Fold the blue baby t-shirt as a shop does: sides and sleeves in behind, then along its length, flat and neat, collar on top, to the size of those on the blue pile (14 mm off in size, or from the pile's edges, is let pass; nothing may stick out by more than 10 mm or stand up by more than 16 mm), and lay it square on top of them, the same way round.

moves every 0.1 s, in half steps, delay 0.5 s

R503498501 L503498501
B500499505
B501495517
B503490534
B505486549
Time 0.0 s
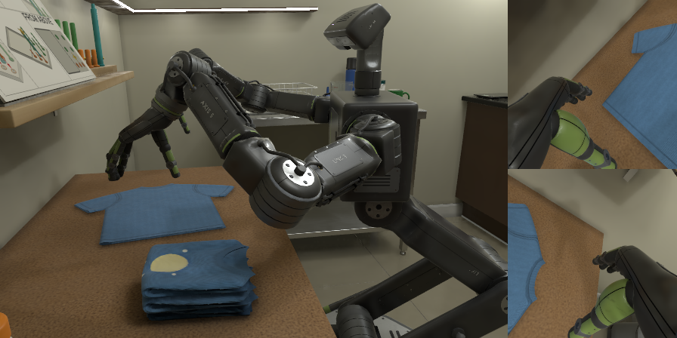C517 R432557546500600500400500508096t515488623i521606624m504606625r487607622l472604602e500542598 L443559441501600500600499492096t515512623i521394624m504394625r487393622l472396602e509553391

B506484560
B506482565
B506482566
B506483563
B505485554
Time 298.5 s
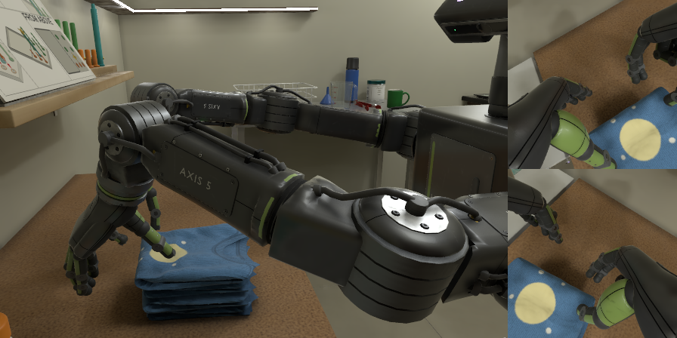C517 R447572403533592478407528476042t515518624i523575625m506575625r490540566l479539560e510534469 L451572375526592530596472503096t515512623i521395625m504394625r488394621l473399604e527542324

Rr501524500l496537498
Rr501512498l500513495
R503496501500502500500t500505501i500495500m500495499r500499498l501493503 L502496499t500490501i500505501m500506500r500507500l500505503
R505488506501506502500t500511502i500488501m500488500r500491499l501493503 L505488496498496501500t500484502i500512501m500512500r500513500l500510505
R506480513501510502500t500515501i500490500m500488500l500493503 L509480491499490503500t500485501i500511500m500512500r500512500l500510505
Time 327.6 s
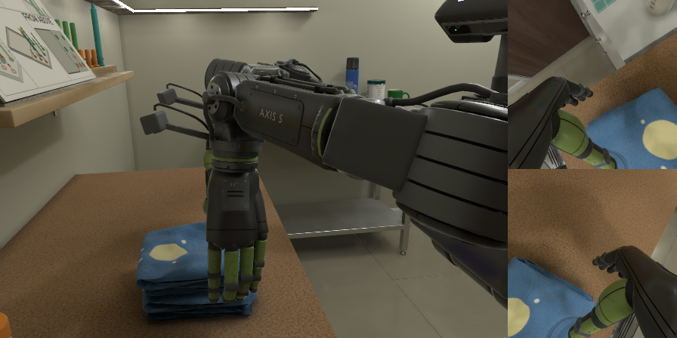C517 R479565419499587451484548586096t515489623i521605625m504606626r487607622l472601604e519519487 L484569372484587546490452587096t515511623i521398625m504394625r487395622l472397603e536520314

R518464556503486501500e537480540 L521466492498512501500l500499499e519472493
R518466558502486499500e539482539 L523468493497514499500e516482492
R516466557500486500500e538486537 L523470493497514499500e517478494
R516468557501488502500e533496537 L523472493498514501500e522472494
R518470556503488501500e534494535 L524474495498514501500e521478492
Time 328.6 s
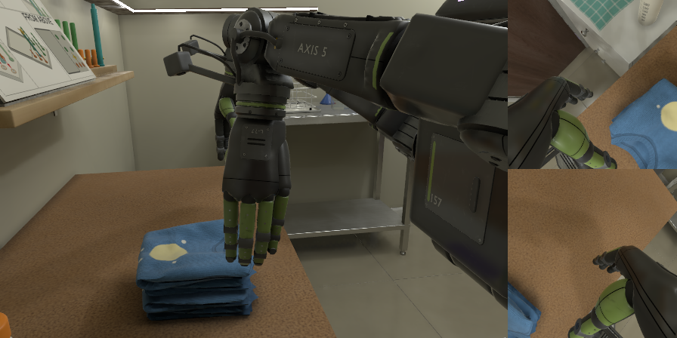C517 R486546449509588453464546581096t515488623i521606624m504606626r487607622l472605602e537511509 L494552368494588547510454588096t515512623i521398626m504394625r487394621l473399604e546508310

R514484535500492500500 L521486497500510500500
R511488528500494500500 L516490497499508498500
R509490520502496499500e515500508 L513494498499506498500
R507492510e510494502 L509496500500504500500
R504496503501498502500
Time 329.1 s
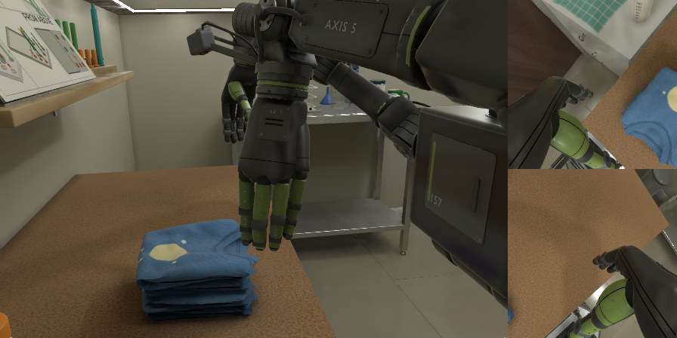C517 R490540462514588455455546577096t515488623i521606624m504606626r487607622l472605602e546511516 L500547367500589546521455587096t515512623i521398626m504394625r487394621l473399604e550506307

R502498499
R501498497500500500500
hold
hold
hold
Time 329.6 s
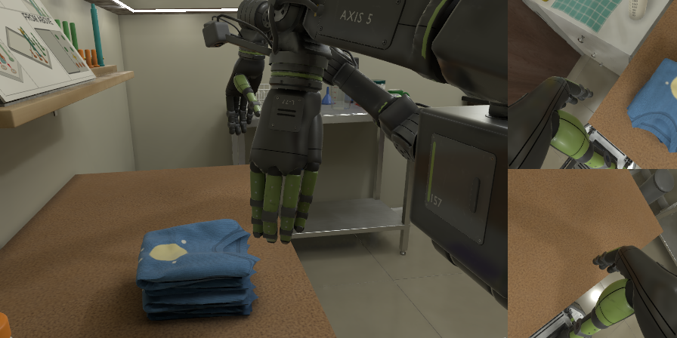C517 R492538468516589456452546575096t515488623i521606624m504606626r487607622l472605602e549511519 L504545367503589546526455585096t515512623i521398626m504394625r487394621l473399604e551506306

hold
hold
hold
hold
hold
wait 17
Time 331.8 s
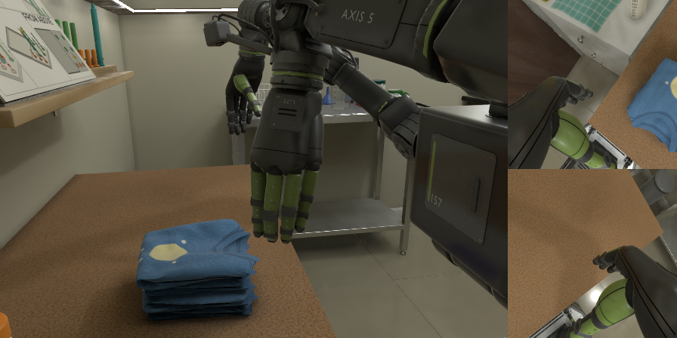C517 R492538468516589456451545575096t515488623i521606624m504606626r487607622l472605602e549511519 L503545367503589546526455585096t515512623i521398625m504394625r487394621l473397603e551506306

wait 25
R500498487500502500500t500510501i500490501m500489499r500489500l501492504
R497500470500504500500t500511501i500488501m500488500r500488500l501491505
R496502460500506500500t500514501i500487501m500488500r500489500
R494502454500506500500t500512500i500489500m500488500r500489500l500493503
R493504448500506500500t500504500i500498500m500498500r500493500l500494502
R491506444501508502500t500503500i500498500m500497500r500497500l500499501
R491508440501510502500t500503500r500497500l500496501e478478462
R491510435500510500500t500509500i500495500m500496500e475476457
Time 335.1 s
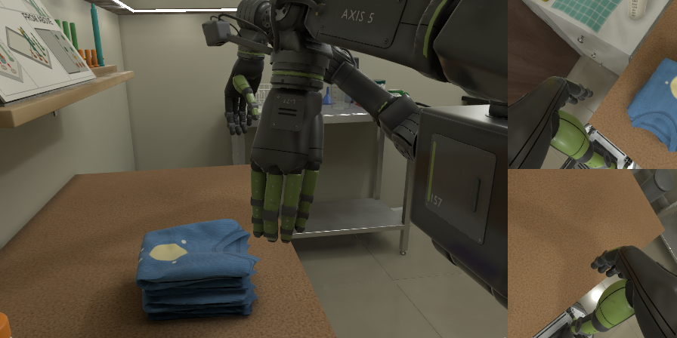C517 R491539463515589456454546576079t515500624i521593626m504595625r487595622l472596606e547509516 L503545367503589546526455585096t515512623i521397625m504394625r487394621l472397603e551506306

R491510434500510500500t500501500i500501500m500499500e473480453
R490514432500512500500t500506500i500497500m500497500
R490516432500512500500t500497500i500499500m500498500
R488516433498512501500
R488518433498512501500
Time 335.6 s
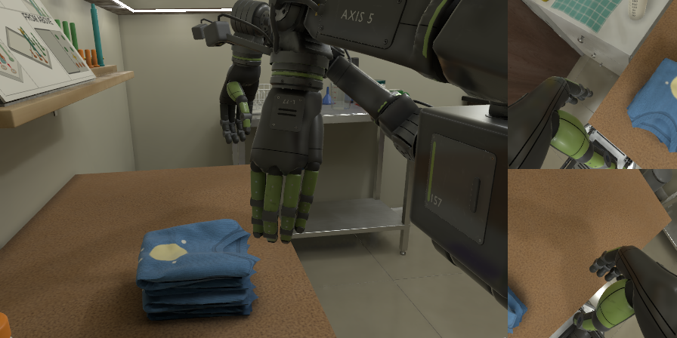C517 R488541447511589455460545580064t515509625i521587626m504588625r487587622l472589609e540504506 L503545367503589546526455585096t515512623i521397625m504394625r487394621l472397603e551506306

R490518432500512500500
R490520432500512500500
R488520433499514503500e479494437
R488524437499514503500e480496439
R489524443500512500500e480504443
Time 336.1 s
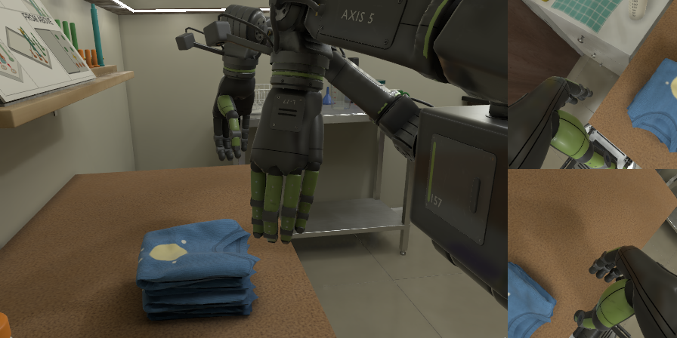C517 R484546428506589454469545584062t515508625i520585626m504585625r487586622l472588609e532501491 L503545367503589546526455585096t515512623i521397625m504394625r487394621l472397603e551506306

R491526449500510500500
R493526457500510500500
R494526465498510501500
R498528472498508501500
R500528480500506500500
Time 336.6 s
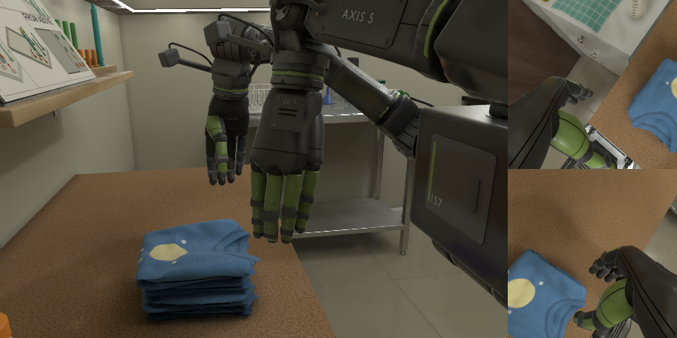C517 R480553410500589454480545587062t515508625i520585626m504585625r487586622l472588609e525501474 L504545367503589546526455585096t515512623i521397625m504394625r487394621l472397603e551506306

R500526487500504500500
R499522494
R502518499
R504516503
R502514504
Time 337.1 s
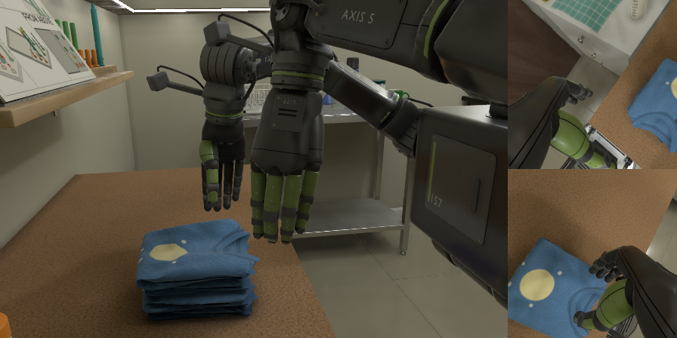C517 R479561401497589454487545588062t515508625i520585626m504585625r487586622l472588609e522504465 L504545367503589546526455585096t515512623i521397625m504394625r487394621l472397603e551506306

R501512502
R503510501
R503510501
R501508502
R501506502
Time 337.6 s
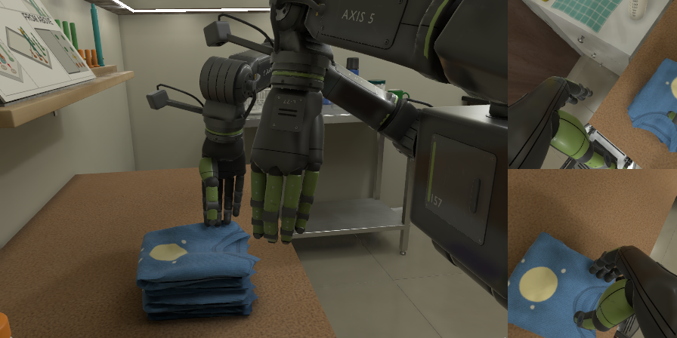C517 R478566400496589454488545588062t515508625i520585626m504585625r487586622l472588609e521506465 L504545367503589546526455585096t515512623i521397625m504394625r487394621l472397603e551506306

R503504501
R503504501i501500500
hold
Rm500501500
hold
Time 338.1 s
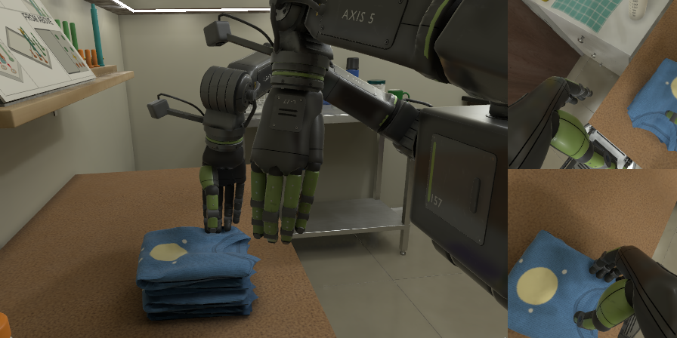C517 R478569400496589454488545588062t515508625i520585626m504585625r487586622l472588609e520507465 L504545367503589546526455585096t515512623i521396625m504394625r487394621l472397603e551506306

Ri500501499
hold
Rm499502500
Ri500502500
Rr500501499
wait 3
Ri500501501r500500501
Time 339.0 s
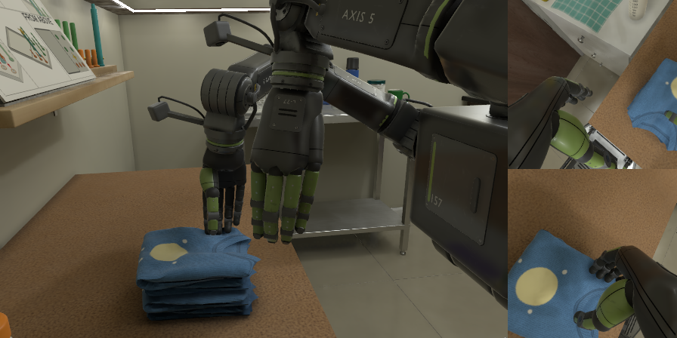C517 R478570400496589454488545588063t515508625i521586625m504586625r487586621l472588609e519508465 L504545367503589546526455585096t515512623i521396625m504394625r487394621l472397603e551506306

R501492502
R501486502m500501501
R500480500i501500500
R500478500
R498476501i500499500m500499500
R496474500
R488476499
R481480498
R477486498
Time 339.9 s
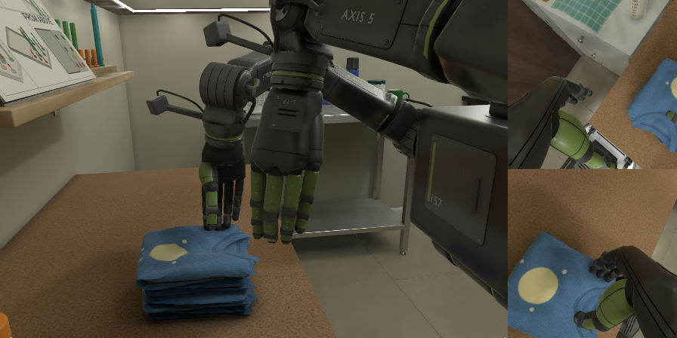C517 R478566400496589454488545588063t515508625i521586626m504587626r487586622l472588609e520506465 L504545367503589546526455585096t515512623i521396625m504394625r487394621l472397603e551506306

R474494497
R477498498
R477498498
R477498498
R479498497e500502480
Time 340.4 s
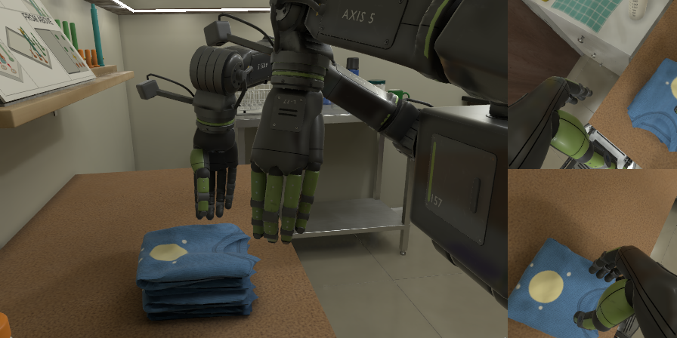C517 R474561399496589454488545588063t515508625i521585626m504586626r487586622l472588609e520506462 L504545367503589546526455585096t515512623i521396625m504394625r487394621l472397603e551506306

R483498497e499502483
R488496497
R494498501
hold
hold
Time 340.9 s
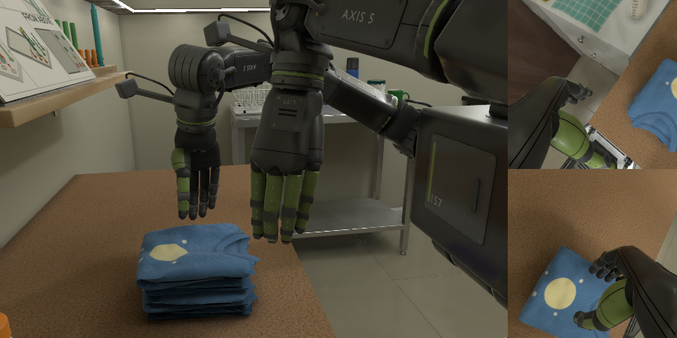C517 R467561398497589454488545588063t515508625i521585626m504586626r487586622l472588609e519508457 L504545367503589546526455585096t515512623i521396625m504394625r487394621l472397603e551506306

R503498501
hold
hold
hold
hold
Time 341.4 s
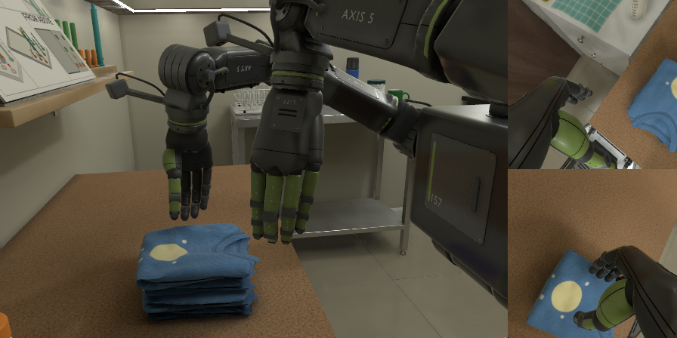C517 R465561398496589454488545588063t515508625i521585626m504586626r487586622l472588609e519509455 L504545367503589546526455585096t515512623i521396625m504394625r487394621l472397603e551506306

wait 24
R500506500
R500514500
R500518500
R500516500
R500516500
R503516501
R503516501
R501512502
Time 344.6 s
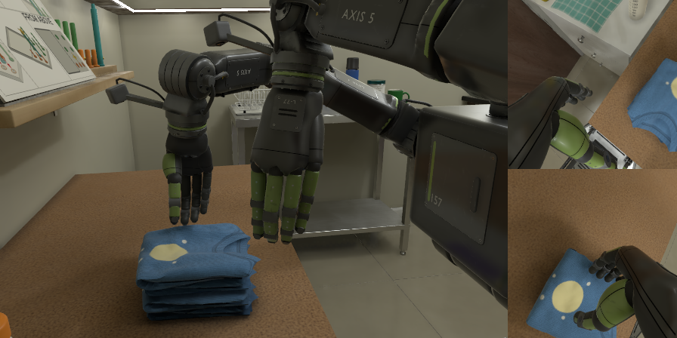C517 R465564397496589454488545588063t515508625i521585626m504586626r487586622l472588609e518510455 L504545367503589546526455585096t515512623i521396625m504394625r487394621l472397603e551506306

R501508502
R503506501
R503504501
R501502502
hold
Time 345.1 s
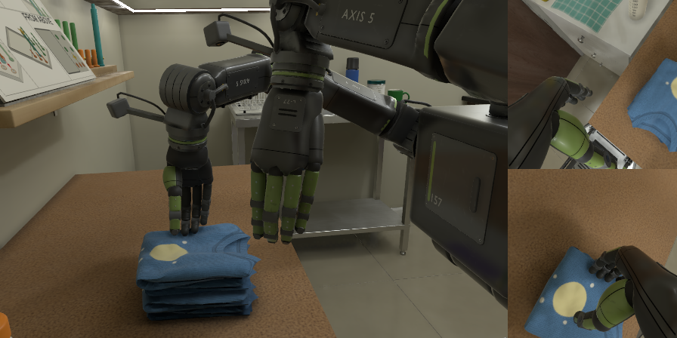C517 R464569397496589454488545588063t515508625i521585626m504586626r487586622l472588609e517512456 L504545367503589546526455585096t515512623i521396625m504394625r487394621l472397603e551506306

hold
R503496501
R503490501
R503482501
R503476501
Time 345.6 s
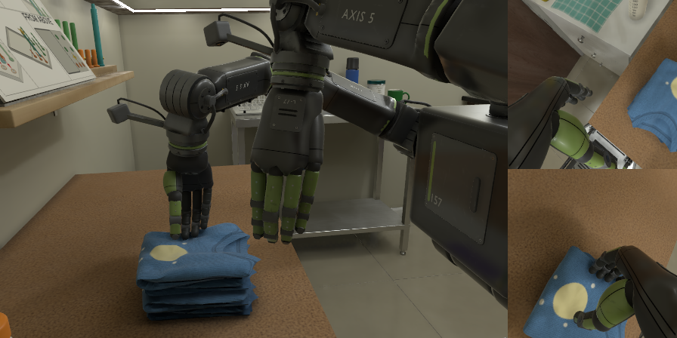C517 R464570397496589454488545588063t515508625i521585626m504586626r487586622l472588609e517513456 L504545367503589546526455585096t515512623i521396625m504394625r487394621l472397603e551506306

R501474502
R501474502
R503482501
hold
hold
hold
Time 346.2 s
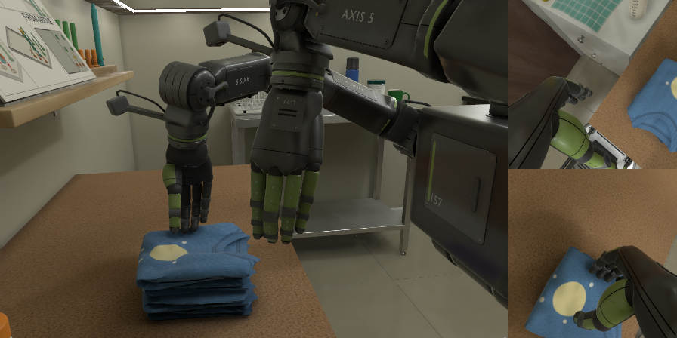C517 R464566397496589454488545588063t515508625i521585626m504586626r487586622l472588609e517511455 L504545367503589546526455585096t515512623i521396625m504394625r487394621l472397603e551506306

hold
hold
R500498504
hold
hold
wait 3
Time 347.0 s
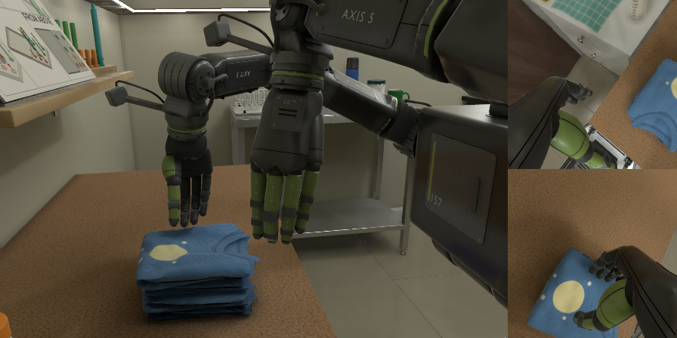C517 R464564397496589454488545588063t515508625i521585626m504586626r487586622l472588609e518510455 L504545367503589546526455585096t515512623i521396625m504394625r487394621l472397603e551506306

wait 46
R504484509t500491500i500509500m500509500r500509500l500508498
R505470515t500480499i500520499m500521500r500517500l500515494
R506462522500498500500l500514494
R508460527500496500500i500510498r500509499l500508496
R511460537500494500500t500497499r500506499l500503498
R515462546498494501500r500504500
R520466557500492500500
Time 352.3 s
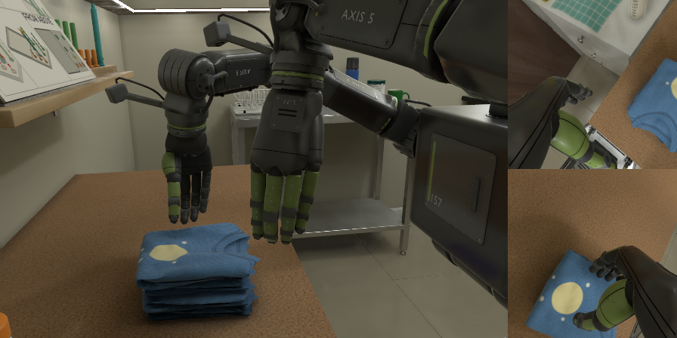C517 R464562398496589454488545588073t515503625i521591626m504591626r487592622l472593608e518510456 L503545367503589546526455585096t515512623i521396625m504394625r487394621l472397603e551506306

R525466566500488500500e523478562
R526468574500488500500
R529470579500486500500
R530472581500486500500
R530474583500486500500
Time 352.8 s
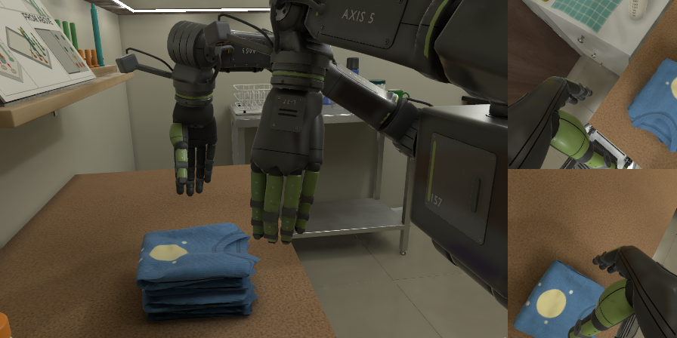C517 R468551410499589454483545587096t515488623i521606624m504606626r487607622l473602604e522504468 L504545367503589546526455585096t515512623i521396625m504394625r487394621l472397603e551506306

R532474582502486499500
R532474578502486499500
R532476576500486500500e540504561
R529478575500486500500 L502498499
R530480572499488498500
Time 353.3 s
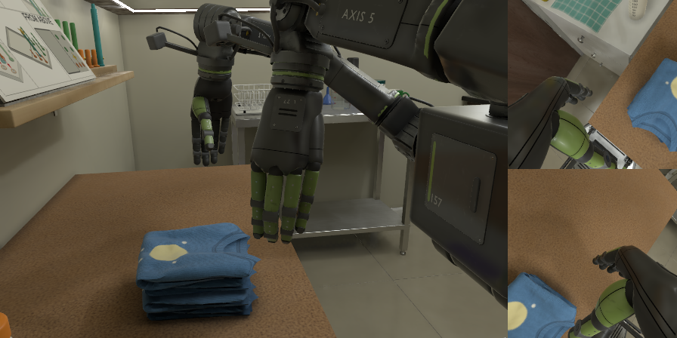C517 R475543431504589454471545584096t515488623i521606624m504606626r487607622l473601604e530501489 L504545367503589546526455585096t515512623i521396625m504394625r487394621l472397603e551506306

R530482568501488497500
R528482564502488499500
R526484559500490500500
R522488551500492500500
R521490545500492500500
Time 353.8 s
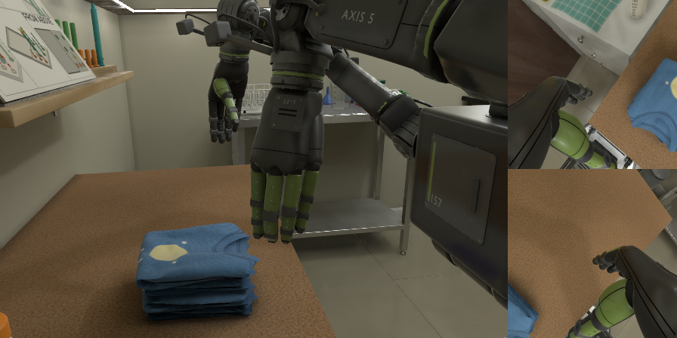C517 R484537453510588454461546580096t515488623i521606624m504606626r487607622l473602604e541504506 L504545367503589546526455585096t515512623i521396625m504394625r487394621l472397603e551506306

R519492535500494500500
R515492526502496499500
R507494514503496501500
hold
R504498498500500500500
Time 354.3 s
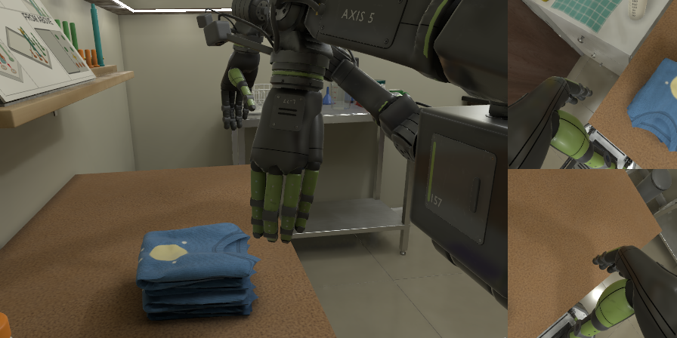C517 R490535468515588456454546576096t515488623i521606624m504606626r487607622l473602604e547508515 L504545367503589546526455585096t515512623i521396625m504394625r487394621l472397603e551506306

hold
hold
hold
R501498497
hold
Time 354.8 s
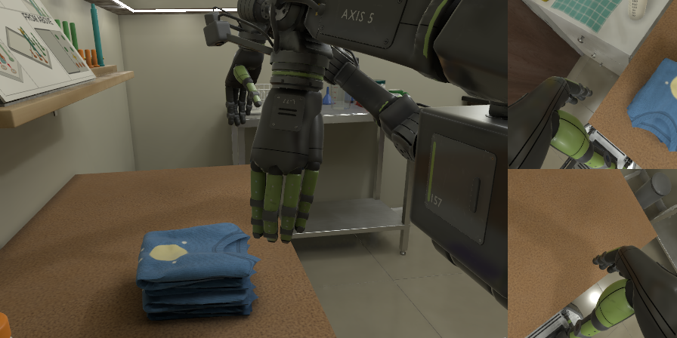C517 R492534473516589457451545575096t515488623i521606624m504606626r487607622l473602603e550511519 L503545367503589546526455585096t515512623i521396625m504394625r487394621l472397603e551506306

hold
hold
hold
hold
hold
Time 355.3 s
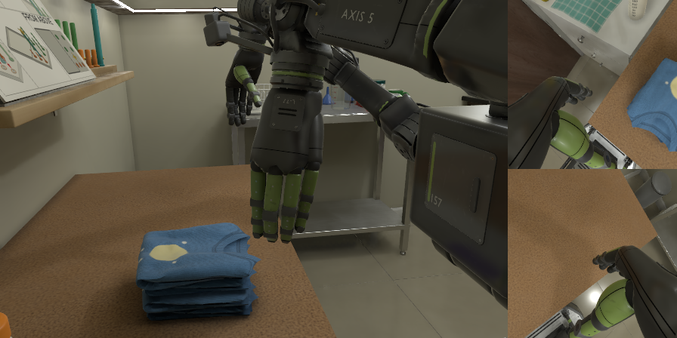C517 R492534473516589457451545575096t515488623i521606624m504606626r487607622l473602603e550511519 L503545367503589546526455585096t515512623i521396625m504394625r487394621l472397603e551506306

hold
hold
hold
hold
hold
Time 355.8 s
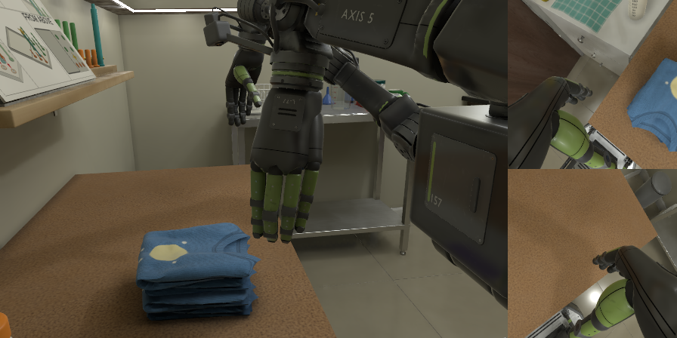C517 R492534473516589457451545575096t515488623i521606624m504606626r487607622l473603603e550511519 L503545367503589546526455585096t515512623i521396625m504394625r487394621l472397603e551506306

done
